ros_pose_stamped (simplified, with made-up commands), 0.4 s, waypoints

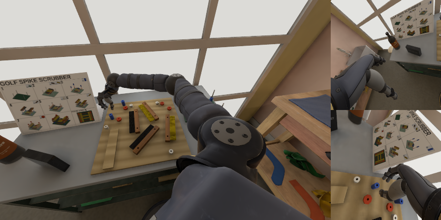R 699 -254 120, 0 0 -100, 92 40 0, 30, tips 15 24 125, 24 69 125, 7 69 125, -10 40 66, -22 39 60. L 401 304 461, 0 0 -100, -100 0 0, 96, tips 15 12 123, 21 -106 124, 4 -106 125, -13 -107 122, -28 -104 102. Base. Head -52 44. Camera 101 -64 603, 44 -57 -70, -79 -61 0
right_pose: {position: {x: 0.6989, y: -0.2536, z: 0.1202}, orientation: {x: -0.550, y: -0.835, z: -0.001, w: 0.003}}
right_gripper: {position: 0.0302}
right_thumb: {thumb_x: 0.0150, thumb_y: 0.0239, thumb_z: 0.1246}
right_index: {index_x: 0.0241, index_y: 0.0690, index_z: 0.1250}
right_middle: {middle_x: 0.0066, middle_y: 0.0691, middle_z: 0.1251}
right_ring: {ring_x: -0.0099, ring_y: 0.0398, ring_z: 0.0659}
right_little: {little_x: -0.0215, little_y: 0.0393, little_z: 0.0598}
left_pose: {position: {x: 0.4011, y: 0.3042, z: 0.4614}, orientation: {x: -0.708, y: 0.707, z: 0.000, w: 0.000}}
left_gripper: {position: 0.0960}
left_thumb: {thumb_x: 0.0150, thumb_y: 0.0120, thumb_z: 0.1231}
left_index: {index_x: 0.0211, index_y: -0.1056, index_z: 0.1242}
left_middle: {middle_x: 0.0040, middle_y: -0.1062, middle_z: 0.1253}
left_ring: {ring_x: -0.0126, ring_y: -0.1069, ring_z: 0.1215}
left_little: {little_x: -0.0282, little_y: -0.1044, little_z: 0.1022}
base: {forward: 0.0000, left: 0.0000, turn_left: 0.000}
head: {pan: -0.913, tilt: 0.775}

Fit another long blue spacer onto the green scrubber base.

right_pose: {position: {x: 0.7084, y: -0.2467, z: 0.0828}, orientation: {x: -0.550, y: -0.835, z: -0.002, w: -0.001}}
right_gripper: {position: 0.0303}
right_thumb: {thumb_x: 0.0152, thumb_y: 0.0242, thumb_z: 0.1247}
right_ring: {ring_x: -0.0099, ring_y: 0.0398, ring_z: 0.0656}
right_little: {little_x: -0.0211, little_y: 0.0393, little_z: 0.0590}
left_pose: {position: {x: 0.4007, y: 0.3034, z: 0.4617}, orientation: {x: -0.708, y: 0.707, z: 0.000, w: 0.000}}
